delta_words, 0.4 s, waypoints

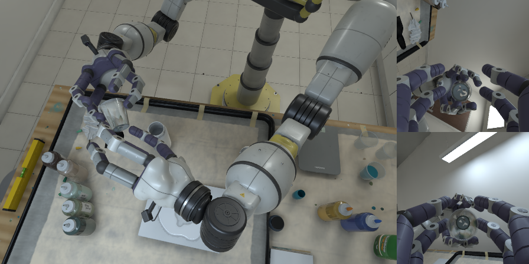R -243 545 321, 25 -39 -88, -90 24 -36, 50, tips 29 -38 235, 29 38 234, -29 41 235, -29 -41 235. L -219 583 226, -78 15 61, -39 -87 -28, 83, tips 29 55 235, 29 -53 235, -29 -54 235, -29 54 235. Camera 991, -1 92 39, 100 1 0

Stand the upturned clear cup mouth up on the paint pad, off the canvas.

R right 29 down 27 away 2 tipaway 8 ccw 2 tipleft 5 open 1t500499500i500501500m500493499r500507500 L right 41 down 4 near 56 tipaway 0 open 7t500503500i500496500m500497500r500505500
